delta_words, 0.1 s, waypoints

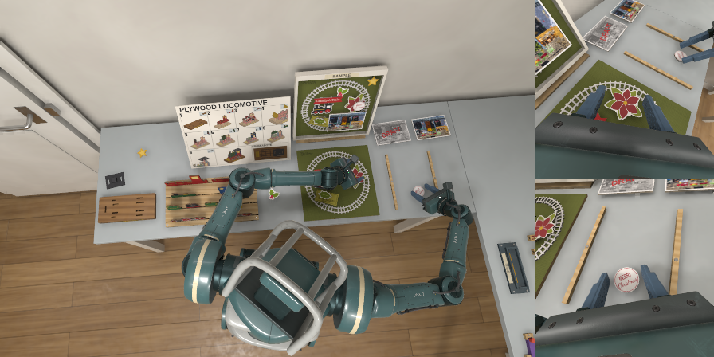R 609 1372 370, -33 71 63, 88 -1 47, 55. L 335 1300 434, 64 68 36, 44 7 -90, 66. Base. Camera 1398, -1 96 29, 100 1 0

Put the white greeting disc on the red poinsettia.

R down 9 tipaway 0 close 12 L left 136 up 49 near 9 tipnear 1 ccw 7 close 9 B500500500
